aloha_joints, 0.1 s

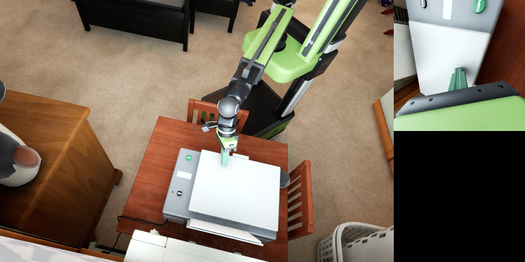R joints -29 82 16 -71 47, 614 392 186, 15 39 -91, -32 -85 -42, 0. Torso joints 448. Camera 983 625 1053, -34 -41 -85, -84 54 8
[-0.507, 0.082, 0.288, -1.245, 0.820, 0.00, 0.448]

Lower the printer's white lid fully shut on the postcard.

[-0.531, 0.099, 0.220, -1.305, 0.863, 0.00, 0.447]
